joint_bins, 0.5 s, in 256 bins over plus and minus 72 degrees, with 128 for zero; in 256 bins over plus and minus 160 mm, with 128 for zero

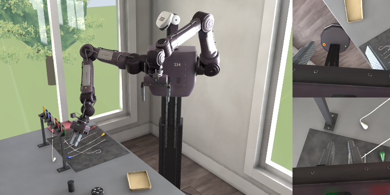R joints 55 110 -113 116 5 -26 105, 318 -553 101, 55 -31 -78, -50 -87 0, 29. L joints 159 -10 -138 92 -16 65 -152, 439 -67 445, 0 0 -100, 0 -100 0, 110. Torso joints 869. Camera 1940 53 1049, -92 -10 -37, -11 99 0

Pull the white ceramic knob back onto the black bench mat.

122 109 115 92 153 148 133 67 128 128 128 129 128 128 128 255 128
